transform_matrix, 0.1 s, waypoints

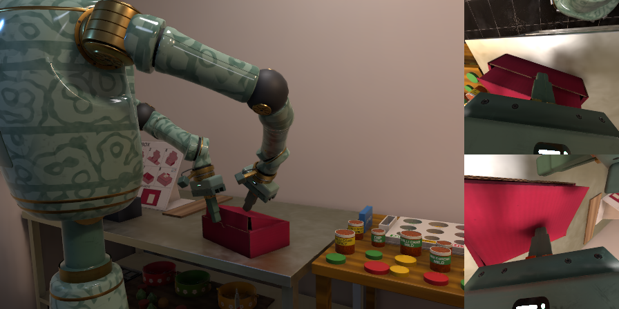R 458 -97 969, 0 56 -83, -23 80 55, 0. L 354 -78 952, 14 -20 -97, 0 98 -21, 0. Base. Camera -266 -974 1273, 60 79 -12, 79 -61 -4
right matrix: -0.972 -0.234 0.002 0.458 -0.193 0.805 0.561 -0.097 -0.133 0.545 -0.828 0.969; gripper: 0.000
left matrix: -0.990 -0.002 0.143 0.354 -0.031 0.979 -0.203 -0.078 -0.139 -0.205 -0.969 0.952; gripper: 0.000
base: 0.000 0.000 0.000

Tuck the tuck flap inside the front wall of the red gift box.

right matrix: -0.972 -0.234 -0.003 0.453 -0.195 0.806 0.559 -0.098 -0.129 0.544 -0.829 0.959
left matrix: -0.974 0.042 0.224 0.331 0.000 0.983 -0.181 -0.050 -0.228 -0.176 -0.958 0.956; gripper: 0.036
